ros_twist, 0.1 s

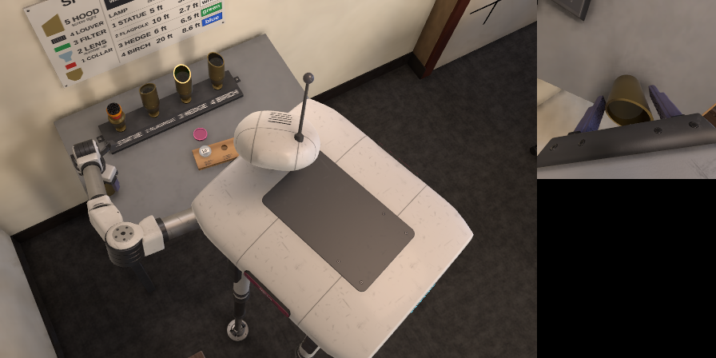R 672 232 44, -1 0 -100, -89 -45 1, 75. Base. Camera -163 439 1719, 25 -32 -91, -72 -69 5

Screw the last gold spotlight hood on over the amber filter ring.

twist: {linear: {x: 0.001, y: 0.000, z: -0.010}, angular: {x: 0.00, y: 0.00, z: 0.00}}
gripper: {position: 0.047}
cmd_vel: {linear: {x: 0.000, y: 0.000}, angular: {z: 0.00}}
